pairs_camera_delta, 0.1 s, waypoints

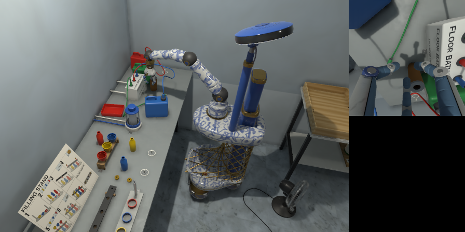R -183 -269 2134, -2 66 75, -56 -63 54, 37, tips 0 -26 147, 23 13 147, -23 13 147. Base. Camera 1415, 3 -73 -68

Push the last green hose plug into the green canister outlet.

position x=+29 y=+15 z=+14 rotation rx=+6.3 ry=+5.6 rz=-11.7 thumb thumb_x=+0 thumb_y=+0 thumb_z=+0 index index_x=+1 index_y=+0 index_z=+0 middle middle_x=+0 middle_y=+0 middle_z=+0 | base forward=+0 left=+0 turn_left=+0.0
